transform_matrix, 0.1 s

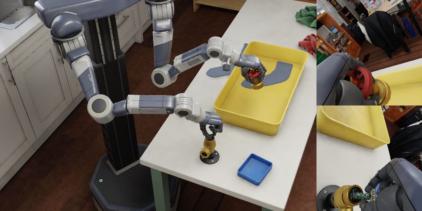R 545 124 144, 14 -1 -99, 6 100 0, 5, tips 15 32 124, 15 61 126, 6 43 73, -10 40 66, -21 39 60. L 466 424 226, 18 25 -95, -55 -78 -31, 20, tips 15 -30 123, 21 -65 124, 4 -65 123, -13 -64 122, -28 -66 110. Base. Camera 1482 -633 1405, -65 36 -67, 54 84 -7
right matrix: -0.988 0.063 0.141 0.545 0.063 0.998 -0.009 0.124 -0.141 0.000 -0.990 0.144; gripper: 0.005; thumb: 0.015 0.032 0.124; index: 0.015 0.061 0.126; middle: 0.006 0.043 0.073; ring: -0.010 0.040 0.066; little: -0.021 0.039 0.060
left matrix: 0.816 -0.548 0.182 0.466 -0.578 -0.778 0.249 0.424 0.005 -0.308 -0.951 0.226; gripper: 0.020; thumb: 0.015 -0.030 0.123; index: 0.021 -0.065 0.124; middle: 0.004 -0.065 0.123; ring: -0.013 -0.064 0.122; little: -0.028 -0.066 0.110
base: 0.000 0.000 0.000

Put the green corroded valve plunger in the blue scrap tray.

right matrix: -0.988 0.063 0.141 0.545 0.063 0.998 -0.009 0.124 -0.142 0.000 -0.990 0.145; gripper: 0.000; thumb: 0.015 0.036 0.124; index: 0.016 0.055 0.126; middle: 0.006 0.043 0.074; ring: -0.010 0.040 0.067; little: -0.021 0.039 0.059
left matrix: 0.816 -0.548 0.182 0.465 -0.578 -0.777 0.249 0.424 0.005 -0.309 -0.951 0.227; gripper: 0.005; thumb: 0.017 -0.050 0.117; index: 0.020 -0.053 0.121; middle: 0.004 -0.061 0.121; ring: -0.013 -0.065 0.122; little: -0.028 -0.065 0.110
